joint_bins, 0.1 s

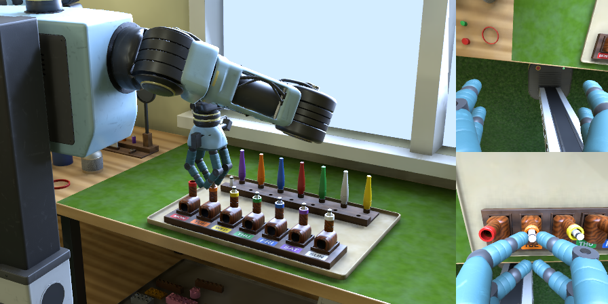R joints 55 48 -75 122 -116 93 -14, 368 -147 892, -1 -2 -100, -10 -100 2, 7, tips 19 -11 131, 19 12 132, -19 8 129, -19 -8 129. L joints 94 61 -76 136 -75 101 -14, 323 182 1087, 0 0 -100, 0 -100 0, 112, tips 19 66 131, 19 -66 131, -19 -66 131, -19 66 131. Torso joints 737. Base. Camera -828 -816 1439, 84 43 -33, 46 -89 -1

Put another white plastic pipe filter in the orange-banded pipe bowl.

134 120 130 114 132 130 121 41 128 124 128 128 131 128 128 131 128 128 125 128 128 128 128 128 128 128 128 255 128 128 128 128 128 128 128 128 128 128 128 128 128 128 128 128
